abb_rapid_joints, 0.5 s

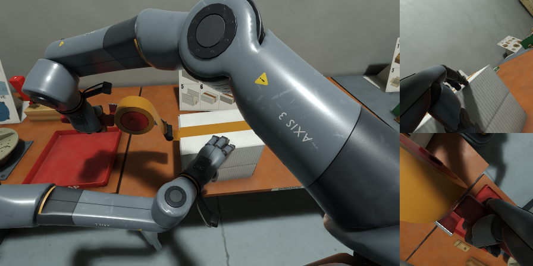R joints 119 8 -112 53 -69 55 76, 633 173 1079, 92 -6 -40, -38 17 -91, 0, tips 29 72 88, 26 68 119, 6 32 75, -12 26 69. L joints 65 39 -99 120 -32 -53 107, 422 -161 991, 44 -48 -76, -53 55 -65, 89, tips 17 6 123, 28 -99 125, 6 -100 124, -17 -99 121. Torso joints 685. Base. Head -14 46. Camera 127 -17 1442, 68 -17 -72, -25 -97 0
T_ROB_R: MoveAbsJ [118.8,7.6,-112.0,53.1,-68.9,55.5,75.7], vmax, fine, tool0;
T_ROB_R: g_MoveTo 0.0;
T_ROB_R: Set_thumb [29.5,72.1,88.0];
T_ROB_R: Set_index [25.6,68.1,118.7];
T_ROB_R: Set_middle [5.6,32.0,74.6];
T_ROB_R: Set_ring [-11.8,26.0,68.9];
T_ROB_L: MoveAbsJ [64.9,38.9,-99.1,120.4,-31.7,-53.3,106.5], vmax, fine, tool0;
T_ROB_L: g_MoveTo 89.1;
T_ROB_L: Set_thumb [16.9,5.8,123.5];
T_ROB_L: Set_index [28.4,-99.3,125.1];
T_ROB_L: Set_middle [5.6,-100.3,124.4];
T_ROB_L: Set_ring [-17.3,-99.4,120.6];
Set_torso [685.3];
Set_base [0.0,0.0,0.0];
Set_head [-14.2,45.8];

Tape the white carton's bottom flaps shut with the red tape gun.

T_ROB_R: MoveAbsJ [118.6,7.0,-112.2,52.0,-68.6,56.7,74.7], vmax, fine, tool0;
T_ROB_R: Set_thumb [31.9,87.7,71.1];
T_ROB_R: Set_index [24.6,53.4,114.6];
T_ROB_R: Set_middle [5.6,31.5,68.0];
T_ROB_R: Set_ring [-11.7,26.8,64.7];
T_ROB_L: MoveAbsJ [65.3,38.6,-99.5,119.9,-29.3,-53.1,105.8], vmax, fine, tool0;
T_ROB_L: g_MoveTo 73.6;
T_ROB_L: Set_thumb [17.2,6.0,123.7];
T_ROB_L: Set_index [27.3,-92.5,126.5];
T_ROB_L: Set_middle [5.6,-86.0,125.3];
T_ROB_L: Set_ring [-17.2,-98.7,120.7];
